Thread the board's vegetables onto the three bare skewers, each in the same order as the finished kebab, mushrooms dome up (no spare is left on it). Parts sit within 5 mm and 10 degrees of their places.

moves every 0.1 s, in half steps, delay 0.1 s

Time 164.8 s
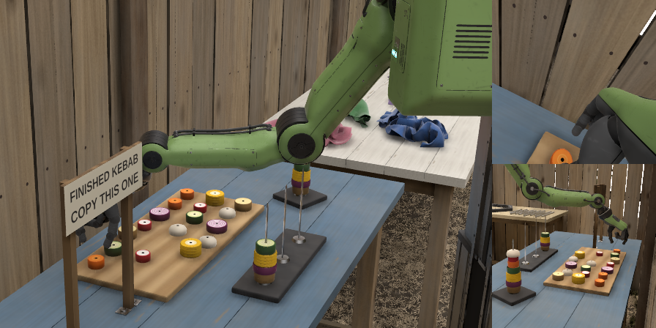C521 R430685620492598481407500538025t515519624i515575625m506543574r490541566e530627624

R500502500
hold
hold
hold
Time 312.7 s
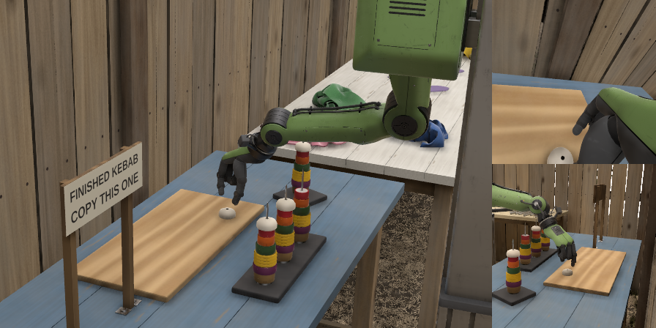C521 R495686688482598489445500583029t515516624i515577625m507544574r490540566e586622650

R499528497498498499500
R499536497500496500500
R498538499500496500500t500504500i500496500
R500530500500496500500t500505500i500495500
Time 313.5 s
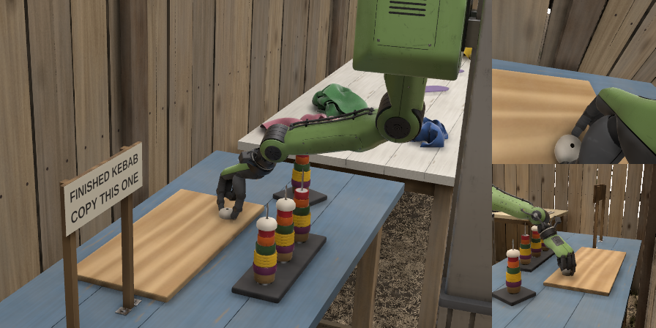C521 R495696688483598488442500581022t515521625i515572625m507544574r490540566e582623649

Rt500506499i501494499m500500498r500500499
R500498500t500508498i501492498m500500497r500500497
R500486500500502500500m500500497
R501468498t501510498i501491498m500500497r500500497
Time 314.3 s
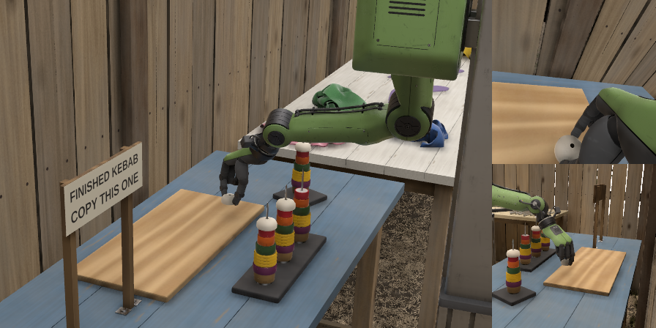C521 R497684686483598489444500583019t515523624i515570625m507544569r490540560e589621650

R554422458503496499500m500500497r500501497
R561426455502494501500
R564432450502492501500m500500497r500501498
R566438449502488501500
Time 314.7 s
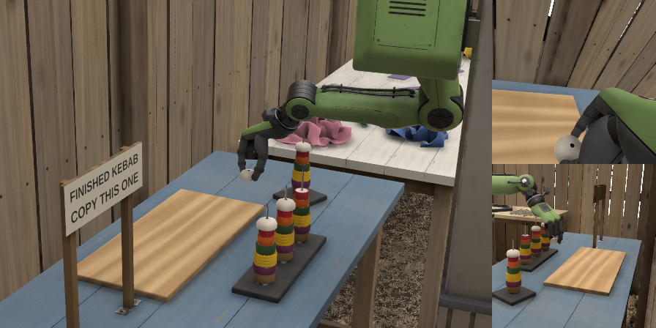C521 R508666678483598490442498581019t515523624i515570625m507544565r490542557e605616653

R570444447502484501500
R571450445500480500500m500501499r500501499
R570460447497478498500
R565470451495478497500
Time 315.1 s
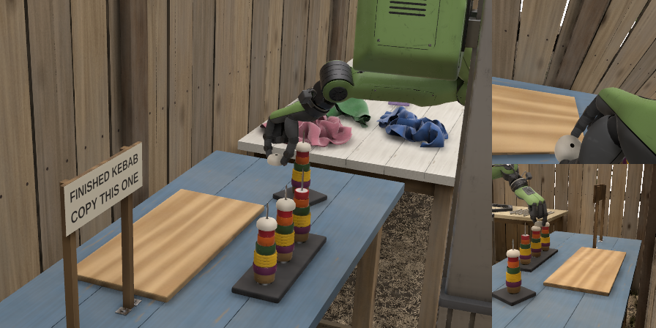C521 R523653668483598489433497574019t515523624i515570625m507544563r490543556e622603660

R549486462495478497500
R534500476497480498500
R520512487498486499500
R509516494
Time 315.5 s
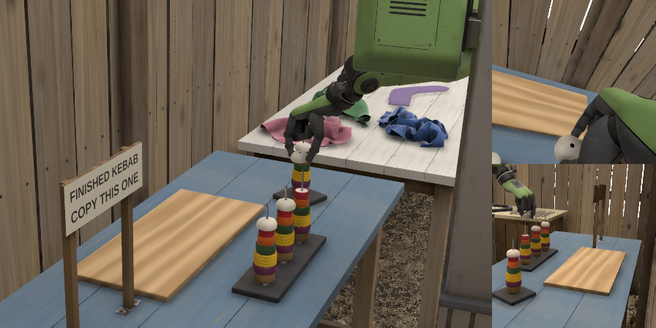C521 R534649659487598484422500563019t515523624i515570625m507545563r490543555e631589668

R504512498
hold
hold
hold
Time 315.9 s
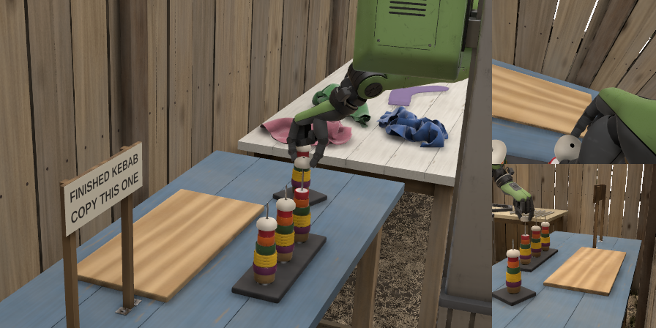C521 R535652659488598484420500561019t515523624i515570625m507545563r490543555e632589667

R500504500
R500508500
R500510500
R500512500500502500500
R500518500
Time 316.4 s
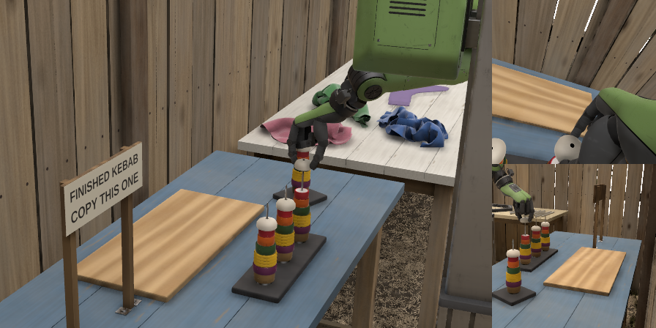C521 R535653659487598484421500561019t515523624i515570625m507545563r490543555e633590665

R500526500500502500500
R498540499500502500500
R498552499500504500500t501507499i501494499
R500542500t500502500i500498500
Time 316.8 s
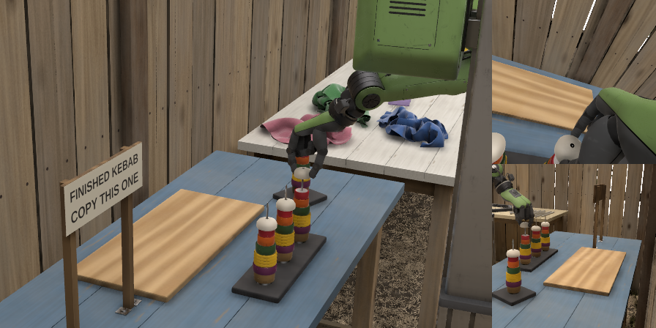C521 R535659659487598484422500562019t515523624i515570625m507545563r490543555e633595658

R500526500t500499500i500501500
R500512500t500498500i500502500
Rt500497500i500503500
Rt500496500i500504500
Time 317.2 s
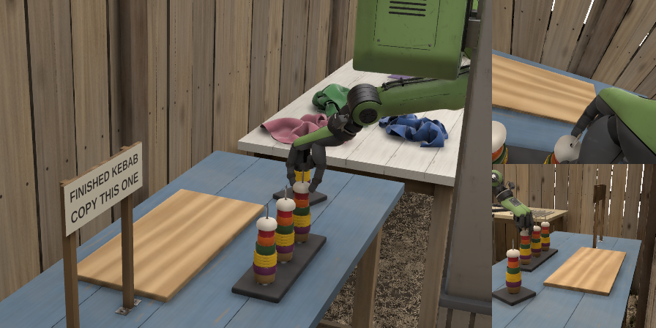C521 R535666659487598484422500563022t515521624i515572625m507545563r490543555e632599652

Rt500496500i500504500m500499505r500498504
R500498500m500498507r500497506
R500488500t500495500i500505500m500499508r500497507
R500472500m499500506r500499506
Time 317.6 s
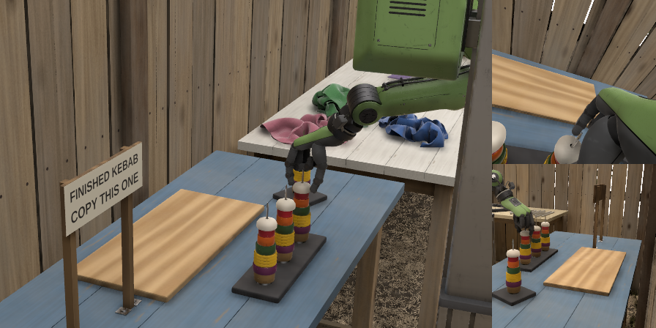C521 R535666659487598484422500563028t515517624i515576625m507543567r490541559e632599652

R500446500500498500500m499501504r500500504
R497428501500496500500r500500503
R483430504502504501500m500500501
R469444509502514501500
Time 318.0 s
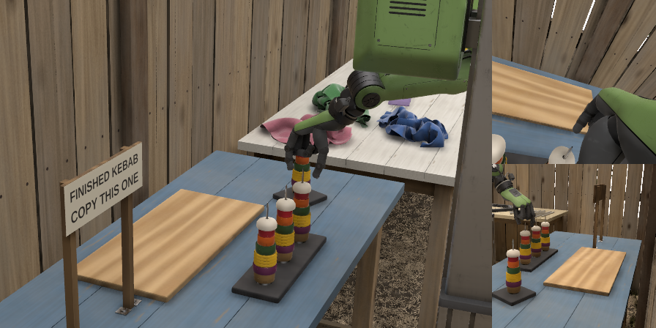C521 R535655659487598484421500562034t515513624i515580625m506544573r490540565e633592663

R447458514505524503500m500500501
R425472519506528501500
R419480521503524499500
R426484520501516498500
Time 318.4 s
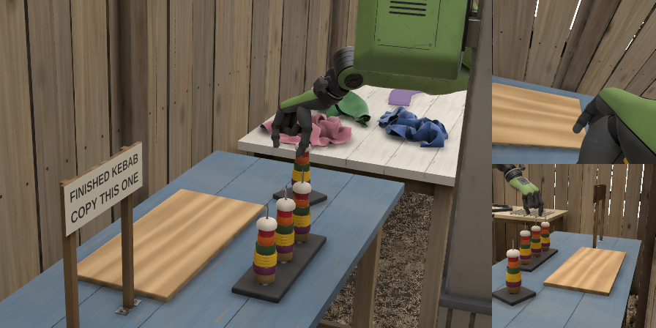C521 R524646662484598489432497573034t515513624i515580625m506544574r490540566e623603658

R446490519500508500500
R467494512500504500500
R487496506
hold
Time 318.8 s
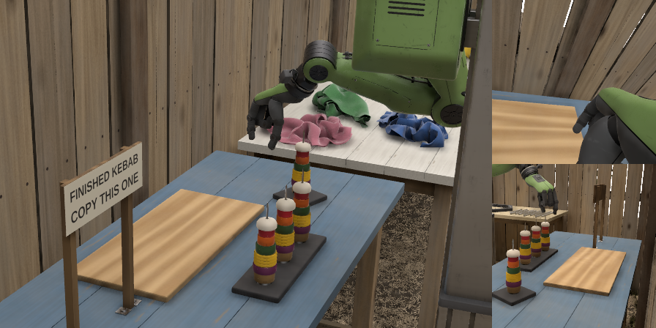C521 R512643666484598490438498579034t515513624i515580625m506544574r490540566e608615652

hold
hold
hold
hold
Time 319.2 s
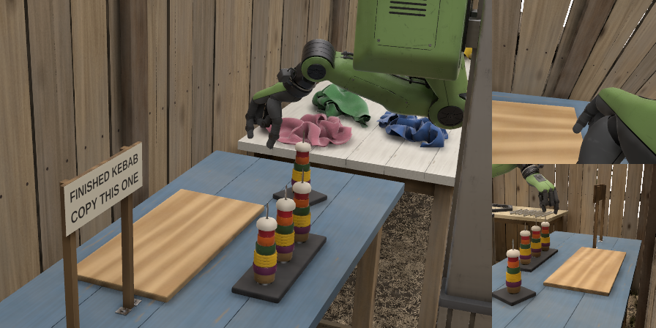C521 R512643666484598490438497579034t515513624i515580625m506544574r490540566e607615652

R500500500
hold
hold
hold
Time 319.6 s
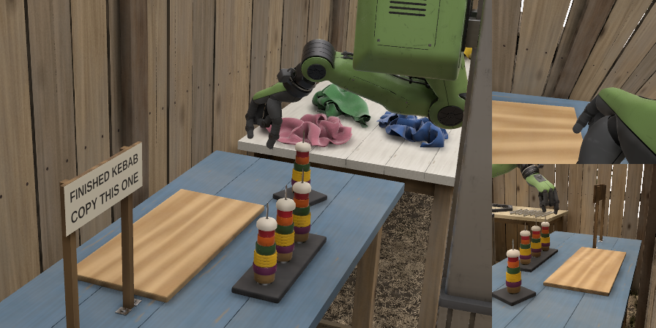C521 R512643666484598490438497579034t515513624i515580625m506544574r490540566e607615652

hold
hold
hold
hold
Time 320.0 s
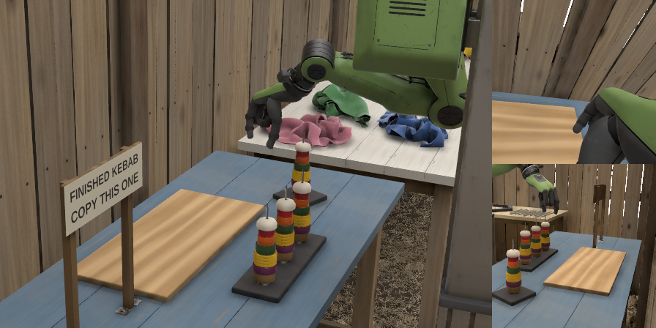C521 R512643666484598490438497579034t515513624i515580625m506544574r490540566e607615652

done
